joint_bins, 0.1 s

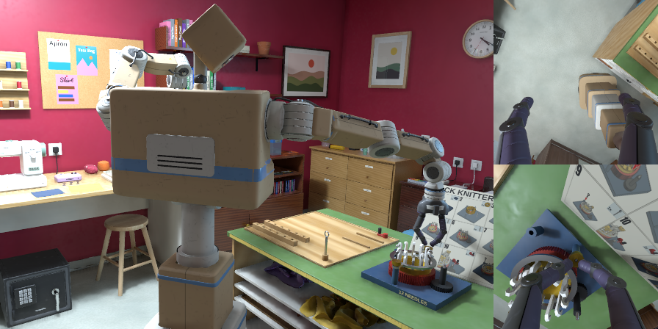R joints 77 56 -115 16 -70 31 141, 311 -688 896, 0 0 -100, 13 -99 0, 7, tips 0 -13 146, 0 11 147. L joints 129 20 -125 73 -83 39 -136, 454 279 1163, 0 0 -100, 0 -100 0, 126, tips 0 75 146, 0 -74 147. Torso joints 578. Base. Camera -1069 -448 1380, 95 26 -19, 27 -96 2

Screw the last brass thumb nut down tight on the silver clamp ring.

133 131 117 139 134 131 98 65 128 128 128 128 128 128 128 128 128 128 128 128 128 255 128 128 128 128 128 128 128 128 128 128
